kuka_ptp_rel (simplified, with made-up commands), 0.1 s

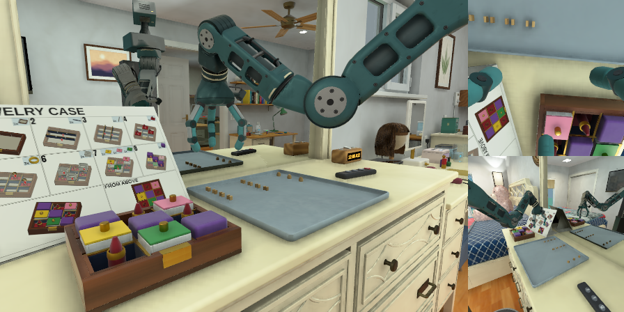R joints -35 40 90 -34 -105 -138, 528 240 169, -1 0 -100, -92 40 1, 96, tips 0 -56 153, 49 28 152, -48 28 152. Torso joints 811. Base. Camera -12 586 238, 79 -59 -15, -60 -80 -2

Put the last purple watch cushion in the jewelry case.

PTP_REL {A1 1.56, A2 -0.76, A3 0.45, A4 0.99, A5 1.20, A6 -0.95}
GRIP(96.1)
